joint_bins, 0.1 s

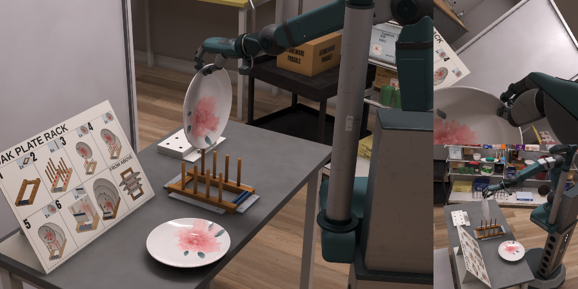R joints -60 3 116 -7 -11, 344 512 361, 36 40 -85, 30 81 50, 0, tips 16 45 122, 25 58 124, 5 57 124. Torso joints 598. Base. Camera -1222 312 939, 89 10 -45, 11 -99 0

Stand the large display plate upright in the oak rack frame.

125 130 136 105 131 0 128 128 128 128 128 128 128 128 128 128 128 128 128
